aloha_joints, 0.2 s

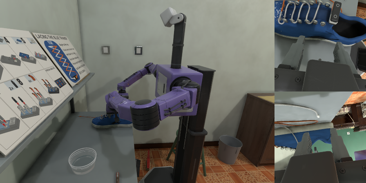R joints 123 88 28 111 -18 -70 95, 362 -267 62, -9 81 -57, -99 -11 0, 40. L joints 88 43 79 115 -69 -51 -10, 425 -13 113, 0 -62 -79, -100 -1 0, 60. Torso joints 737. Base. Camera 379 862 567, -11 -94 -31, -99 10 2
[1.536, 0.749, 1.386, 2.015, -1.198, -0.891, -0.171, 0.64, 2.138, 1.540, 0.487, 1.945, -0.310, -1.230, 1.655, 0.42, 0.737, 0.000, 0.000, 0.000]

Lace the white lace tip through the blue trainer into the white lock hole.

[1.536, 0.749, 1.386, 2.015, -1.198, -0.891, -0.171, 0.64, 2.138, 1.540, 0.487, 1.945, -0.310, -1.229, 1.655, 0.42, 0.737, 0.000, 0.000, 0.000]
